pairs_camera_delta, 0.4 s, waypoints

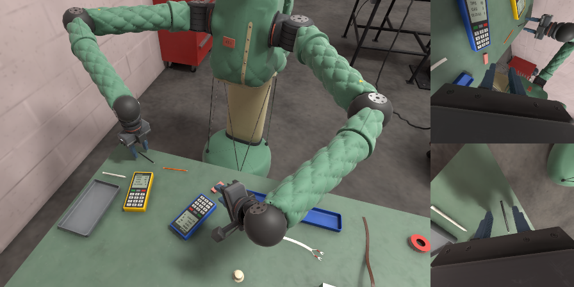R -295 29 991, 0 70 72, 61 -57 55, 42. L 16 141 707, -42 -12 90, -30 -92 -26, 28. Camera 761, 0 -69 -72

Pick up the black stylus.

R: position x=-2 y=+5 z=+12 rotation rx=+0.0 ry=+0.3 rz=+0.4 grip=-22 | L: position x=+0 y=+0 z=+0
